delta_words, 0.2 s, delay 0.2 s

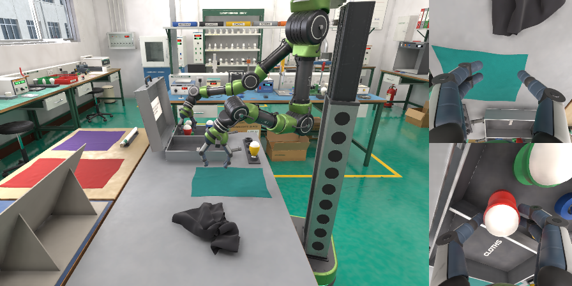R -174 553 1531, 0 100 0, 77 0 64, 55, tips 0 -36 145, 12 38 147, -12 34 146. L 4 471 917, -2 100 0, -100 -2 3, 60, tips 0 39 146, 12 -38 147, -12 -38 147. Base. Camera 634, 0 39 92, 100 1 0

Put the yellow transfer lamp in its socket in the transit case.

R up 8 open 7t500495501i500502500m500506500 L right 1 open 1t500501500i500500500m500500500 B500500500
